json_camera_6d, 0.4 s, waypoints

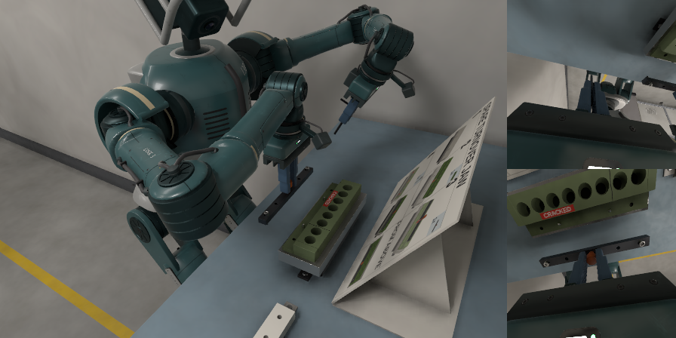R 73 31 795, 7 84 54, -55 48 -68, 17. L 224 -127 919, -30 63 71, -55 50 -67, 5. Base. Camera 586, -6 -83 -55
{"right": {"position": [0.073, 0.031, 0.795], "rotation": [0.831, 0.253, -0.495, -0.552, 0.483, -0.680], "gripper": 0.017}, "left": {"position": [0.224, -0.127, 0.919], "rotation": [0.781, 0.592, -0.199, -0.549, 0.499, -0.671], "gripper": 0.005}, "base": [0.000, 0.000, 0.000]}

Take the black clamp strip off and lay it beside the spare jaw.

{"right": {"position": [0.059, 0.071, 0.837], "rotation": [0.832, 0.258, -0.492, -0.552, 0.483, -0.680], "gripper": 0.000}, "left": {"position": [0.225, -0.127, 0.919], "rotation": [0.781, 0.591, -0.199, -0.549, 0.499, -0.671], "gripper": 0.000}, "base": [0.000, 0.000, 0.000]}
